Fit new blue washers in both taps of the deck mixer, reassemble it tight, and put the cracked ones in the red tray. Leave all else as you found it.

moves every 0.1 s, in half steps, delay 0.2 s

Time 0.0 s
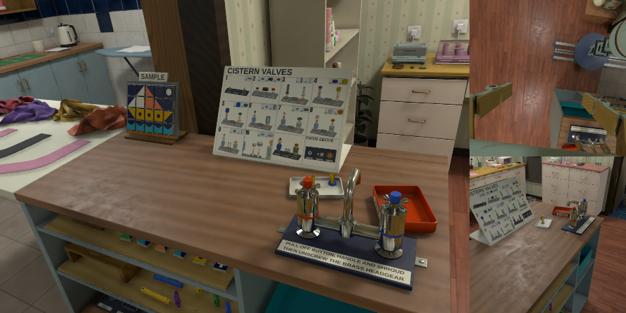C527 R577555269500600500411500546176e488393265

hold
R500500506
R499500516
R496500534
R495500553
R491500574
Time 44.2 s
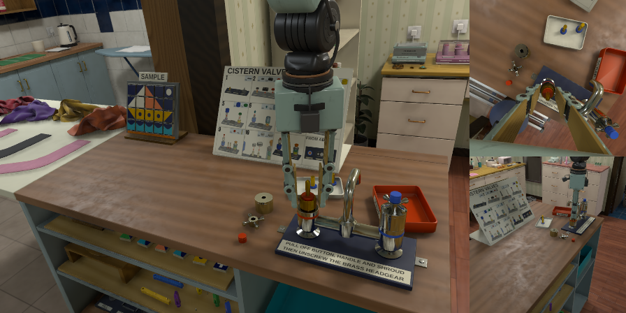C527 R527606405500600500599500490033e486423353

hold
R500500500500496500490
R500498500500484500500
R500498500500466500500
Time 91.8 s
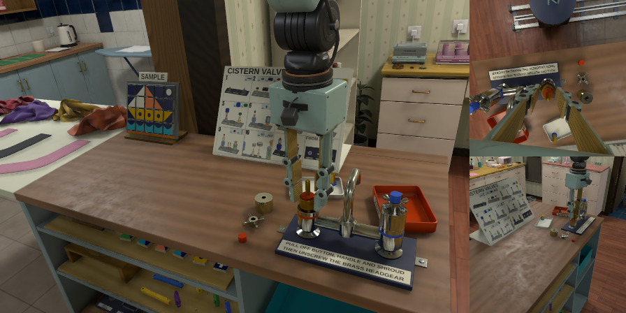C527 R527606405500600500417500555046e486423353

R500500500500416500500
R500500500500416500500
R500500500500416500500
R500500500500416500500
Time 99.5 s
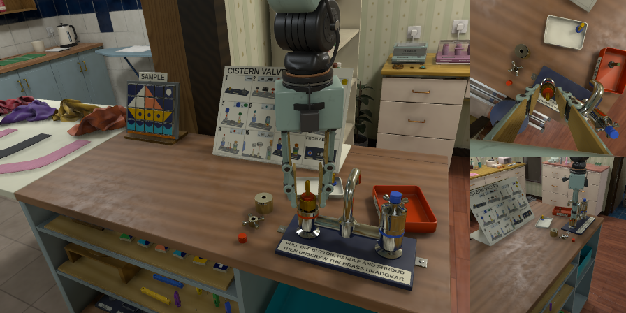C527 R527606405500600500600500504045e486423353

R500500500500416500500
R500500500500414500500
R500500500500416500500
R500500500500416500500
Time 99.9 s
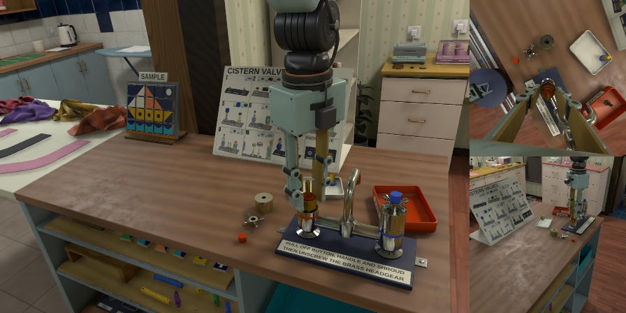C527 R527606405500600500579500562045e486423353

R500500500500416500500
R500500500500416500500
R500500500500416500500
R500500500500414500500
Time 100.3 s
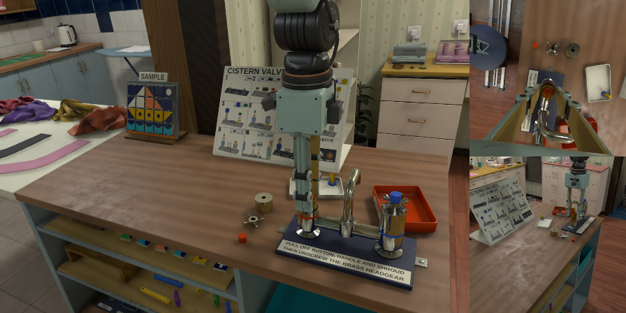C527 R527606405500600500528500596045e486423353

R500500500500416500500
R500500500500416500500
R500500500500416500500
R500500500500416500500
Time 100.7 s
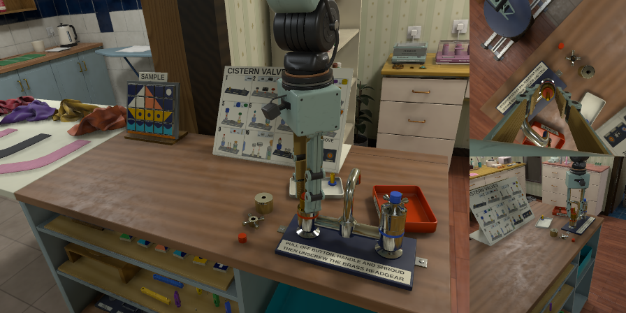C527 R527606405500600500468500595045e486423353

R500500500500416500500
R500500500500416500500
R500500500500414500500
R500500500500416500500
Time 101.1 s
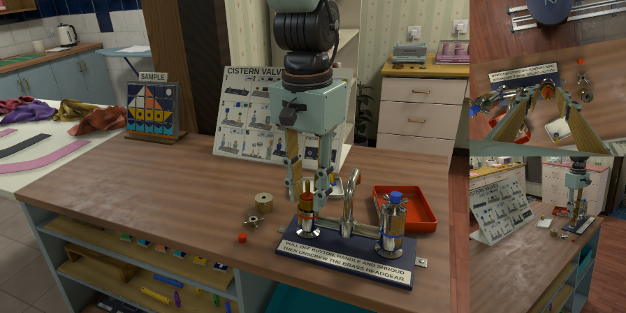C527 R527606405500600500419500558045e486423353

R500500500500416500500
R500500500500416500500
R500500500500416500500
R500500500500416500500
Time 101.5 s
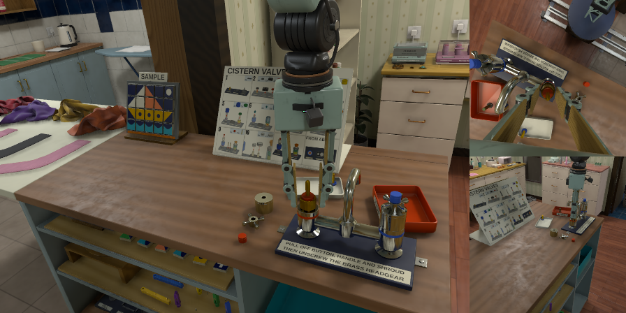C527 R527606405500600500400500500045e486423353

R500500500500416500500
R500500500500416500500
R500500500500416500500
R500500500500416500500
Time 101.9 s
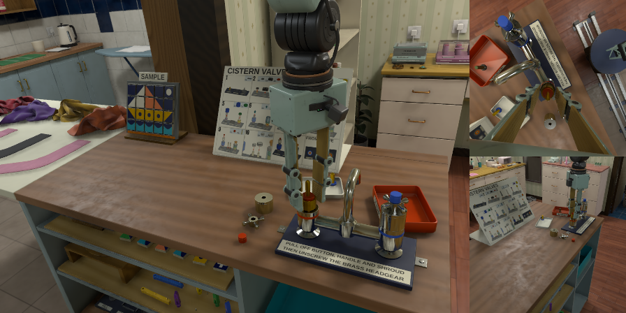C527 R527606405500600500419500442045e486423353

R500500500500416500500
R500500500500416500500
R500500500500414500500
R500500500500416500500
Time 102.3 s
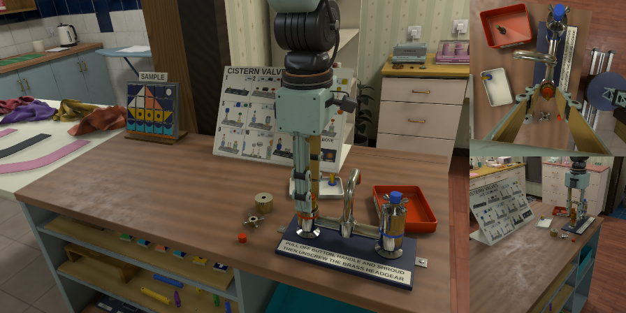C527 R527606405500600500467500405045e486423353

R500500500501420499500
R500500500500438500500
R500500500500458500500
R500500500500478500500
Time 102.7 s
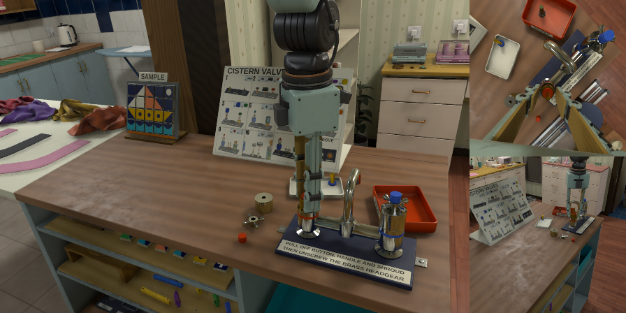C527 R527606405500600500522500403045e486423353

hold
hold
R500500500500502500478
hold
hold
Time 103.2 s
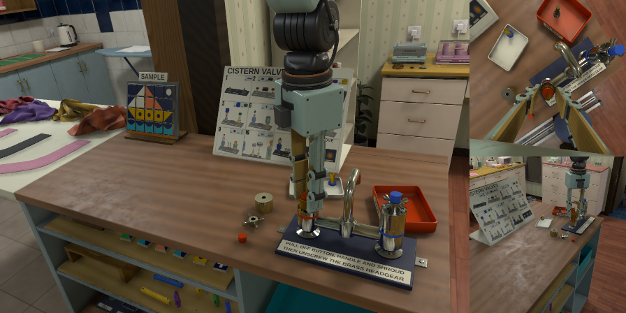C527 R527606405500600500532500405045e486423353

hold
hold
hold
R500500500500504500490
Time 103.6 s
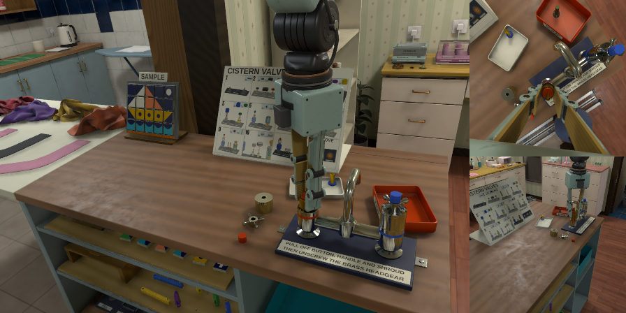C527 R527606405500600500531500405033e486423353

R500502500500520500500
R500504500500540500500
R500504500500562500500
R500504500500576500500
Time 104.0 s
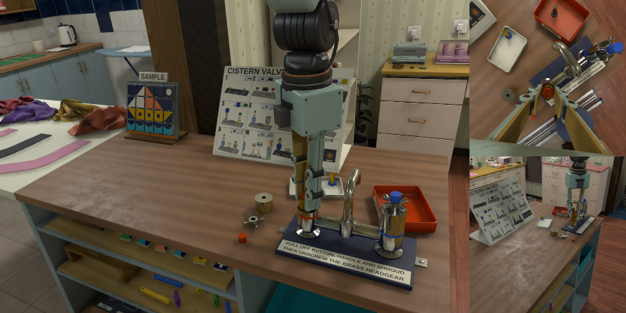C527 R527606405500600500522500402032e486423353

R500504500500584500500
R500504500500584500500
R500504500500586500500
R500504500500586500500
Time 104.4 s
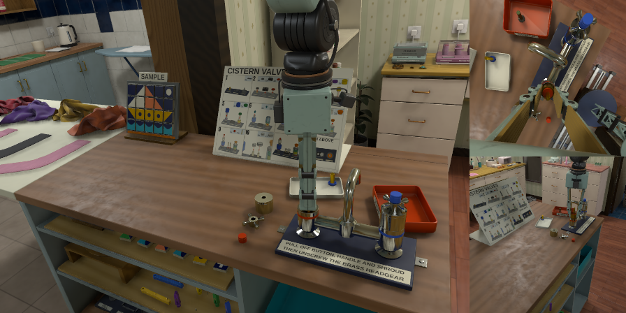C527 R527606405500600500468500405032e486424353

R500504500500586500500
R500504500500586500500
R500502500500586500500
R500502500500586500500
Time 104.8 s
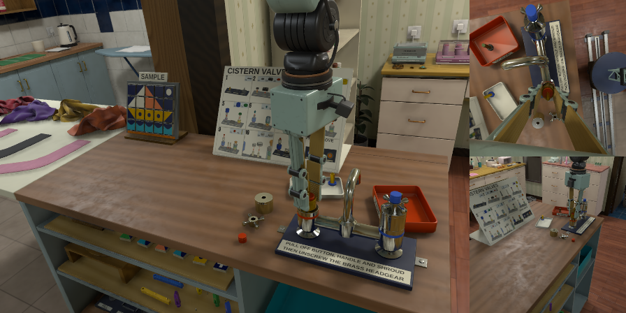C527 R527606405500600500419500442032e486424353

R500502500500586500500
R500502500500584500500
R500502500500584500500
R500502500500584500500
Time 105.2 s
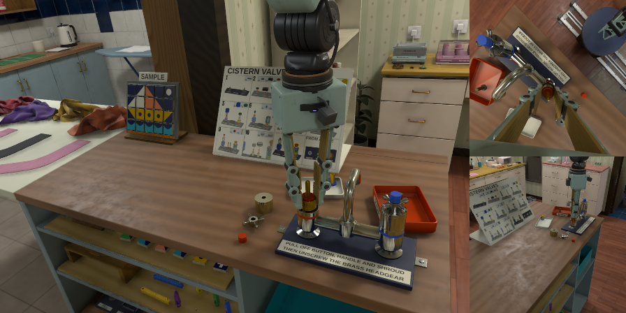C527 R527606405500600500400500500032e486424353

R500502500500584500500
R500502500500584500500
R500502500500584500500
R500502500500584500500
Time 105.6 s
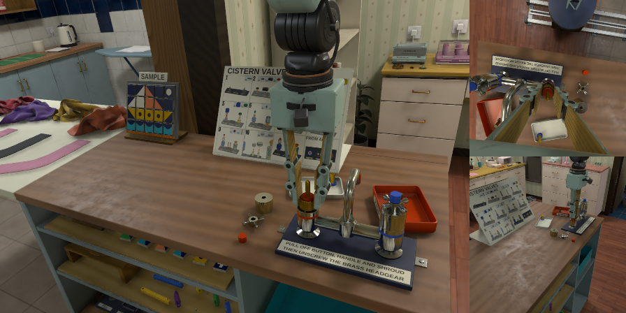C527 R527606405500600500419500558032e486424353

R500502500500586500500
R500502500500584500500
R500502500500584500500
R500502500500584500500
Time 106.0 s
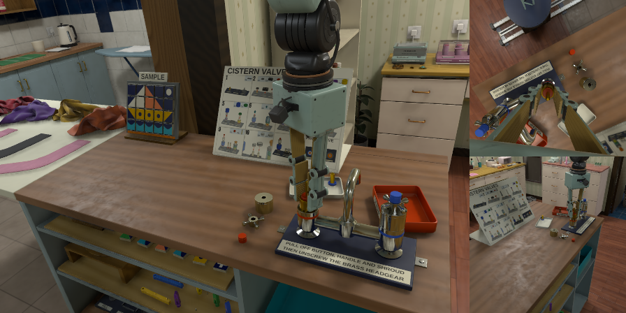C527 R527606405500600500467500595032e486424353

R500502500500586500500
R500502500500586500500
R500502500500584500500
R500502500500584500500
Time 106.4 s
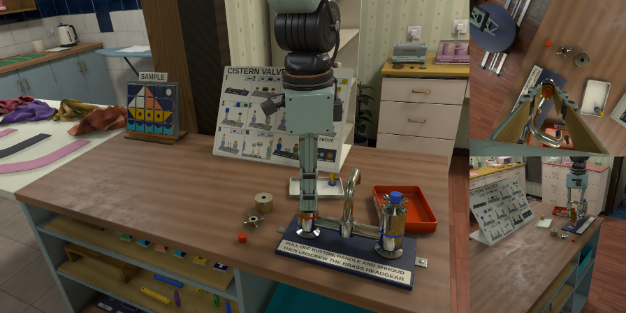C527 R527606405500600500529500596032e486424353

R500502500500584500500
R500502500500584500500
R500502500500584500500
R500502500500584500500
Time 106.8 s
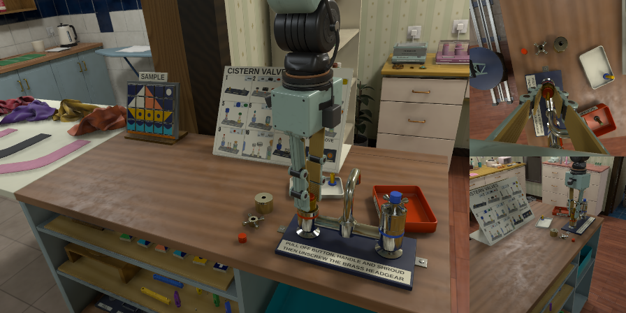C527 R527606405500600500579500561032e486424353

R500502500500584500500
R500502500500584500500
R500502500500584500500
R500502500500574500500
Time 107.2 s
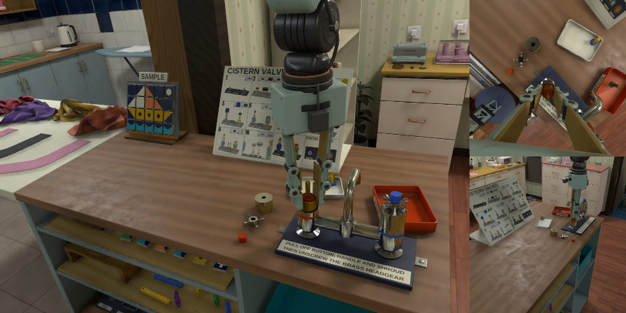C527 R527606405500600500600500505032e486424353

R500502500500556500500
R500502500500534500500
R500500500500514500500
hold
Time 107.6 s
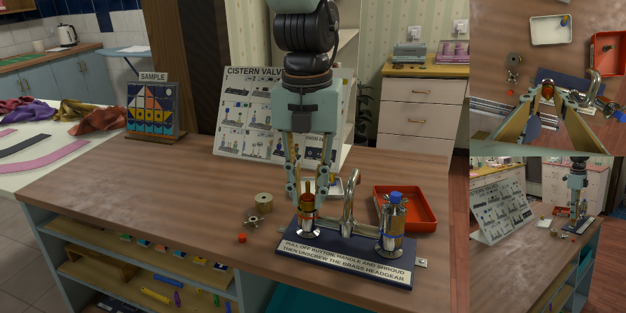C527 R527606405500600500591500458032e486424353

hold
R500500500500500500512
hold
hold
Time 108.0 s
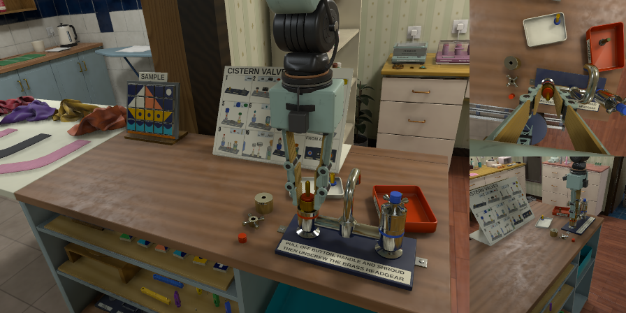C527 R527606405500600500589500455033e486424353

hold
R500500500500496500500
R500500500500482500500
R500500500500462500500
